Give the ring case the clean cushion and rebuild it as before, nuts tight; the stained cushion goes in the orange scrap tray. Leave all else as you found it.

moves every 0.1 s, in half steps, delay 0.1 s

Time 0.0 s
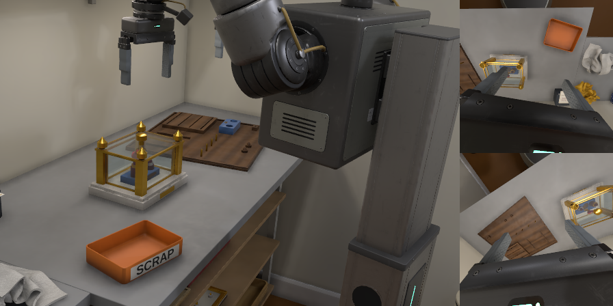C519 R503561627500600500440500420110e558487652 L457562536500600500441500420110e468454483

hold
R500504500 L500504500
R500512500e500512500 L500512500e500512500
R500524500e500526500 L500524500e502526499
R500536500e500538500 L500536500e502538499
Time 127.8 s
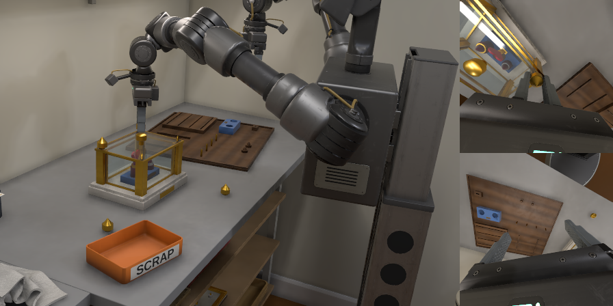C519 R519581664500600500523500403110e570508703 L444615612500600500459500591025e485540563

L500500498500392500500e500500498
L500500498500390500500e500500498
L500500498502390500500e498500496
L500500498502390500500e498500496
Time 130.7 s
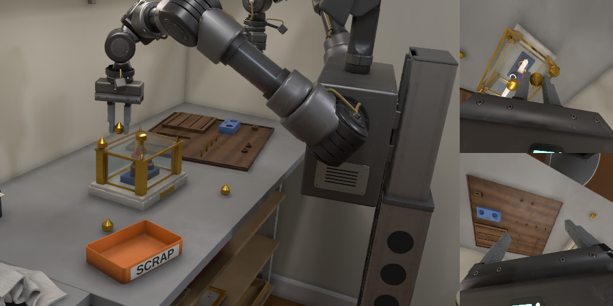C519 R519581664500600500523500403110e570509703 L435606572500600501400500508025e479524526

L483510411498570500500e493504432
L481522412500570500500e491514431
L482542420500566500500e486528435
L484562423498562500500e480544436
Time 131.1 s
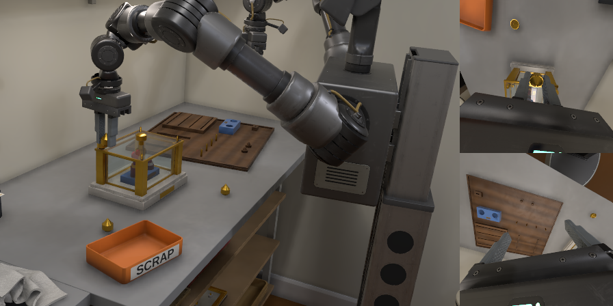C519 R519581664500600500523500403110e570508703 L431608553500600500418500557025e477525511

L485572427498558500500e478554438
L485574429500556500500e482554440
L485576429500556500500e487554443
L485574431500556500500e490554449
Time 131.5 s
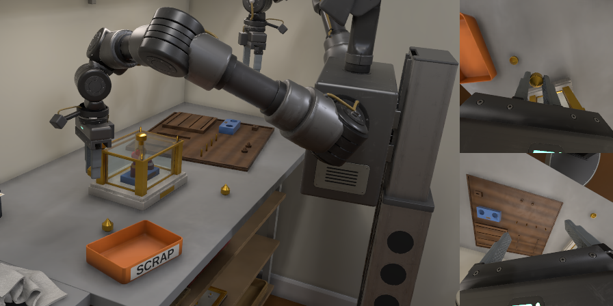C519 R519581664500600500523500403110e570508703 L427625535500600500455500589025e472539495

L488568435500552502500e490554453
L489562443500546502500e493550459
L490554453500538500500e494546469
L491550461500532500500e497540474
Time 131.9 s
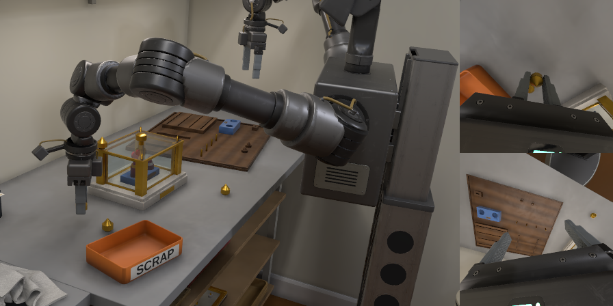C519 R519581664500600500523500403110e570508703 L424640522500600500490500600025e470550486

L495542472498522502500e498530482
L498534482498514502500e497528488
L499518492500506500500
hold
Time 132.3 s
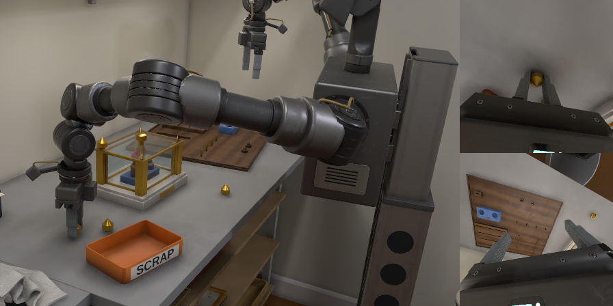C519 R519581664500600500523500403110e570508703 L423648517500600500505500600025e470555484

hold
L500500502500500500521
L500496502
L500474500
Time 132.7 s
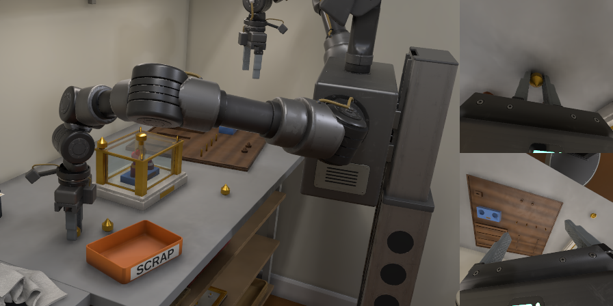C519 R519581664500600500523500403110e570508703 L423648517500600500505500600031e470555483

L500452502500502500500
L501448508500510500500
L502460516500516500500
L501468520500522500500
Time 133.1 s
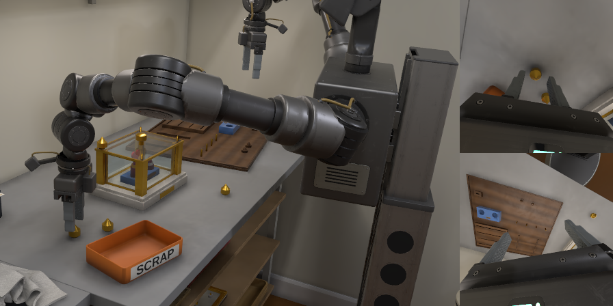C519 R519581664500600500523500403110e569508703 L423640517500600500509500600045e471551484

L501470526500530500500
L501460538500544500500
L503450552498556500500
L502442560498564500500
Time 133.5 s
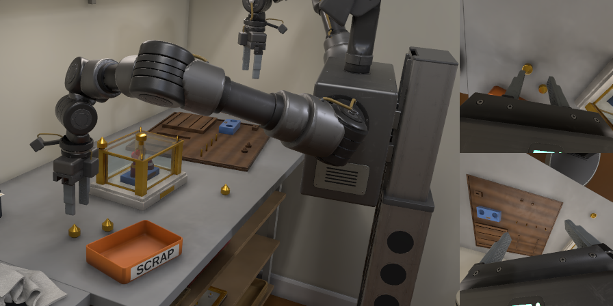C519 R519581664500600500523500403110e569508703 L423631525500600500537500593045e471543491

L502440564500568500500
L502438564500572500500
L502438564500572500500e514450565
L502440564500572500500e517450570
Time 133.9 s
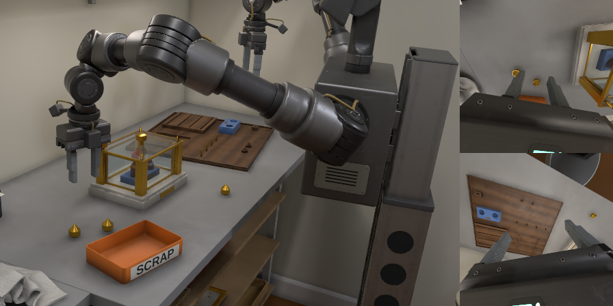C519 R519581664500600500523500403110e570508703 L424618539499600500578500562046e473533503

L502442566500572500500e517458570
L503456570500576500500e509478567
L503472570500578500500e506488566
L501488572500582500500e505496570
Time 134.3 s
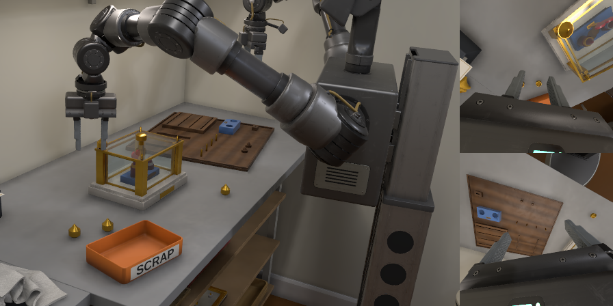C519 R519581664500600500523500403110e570508703 L424608551499600500598500519046e476527514

L501498572500580500500e503506568
L502502566500574500500e504508562
L503502556500562500500e506504552
L501500540500546500500
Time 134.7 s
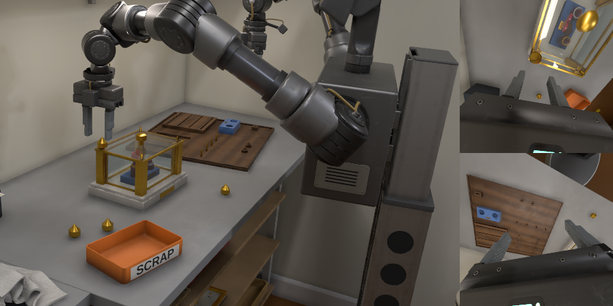C519 R519581664500600500523500403110e570508703 L425607567500600500592500461046e477528529

L501500526500530500500
L500500512500514500500
L501500504
hold
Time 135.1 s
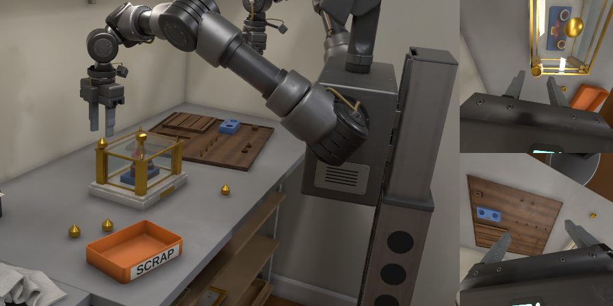C519 R519581664500600500523500403110e569508703 L425607573500600500580500439045e479528536

hold
hold
hold
hold
L500522500500506500500
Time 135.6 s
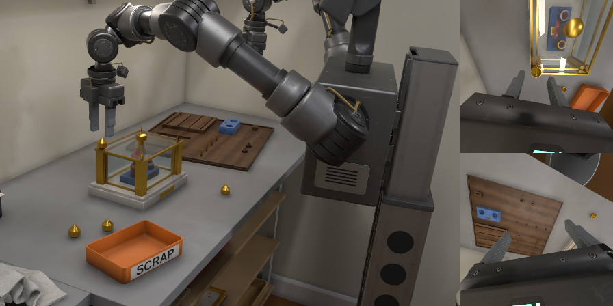C519 R519581664500600500523500403110e569508703 L425607573500600500580500440045e479528535

L500544500500510500500
L500546498
L500536498
L500520500
